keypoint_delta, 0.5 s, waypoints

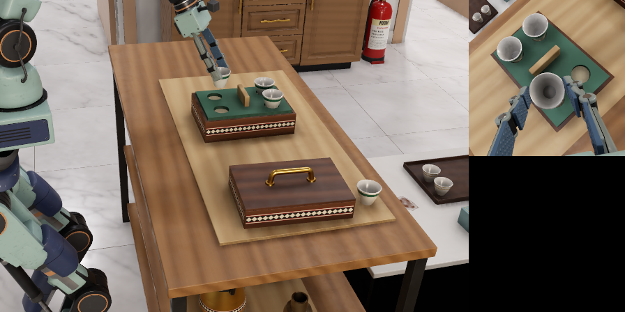R -12 730 1596, 47 87 -11, -24 1 -97, 56. Base. Camera 897, 2 54 84, 100 -4 0

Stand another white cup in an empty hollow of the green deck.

R488522498497502491499501505
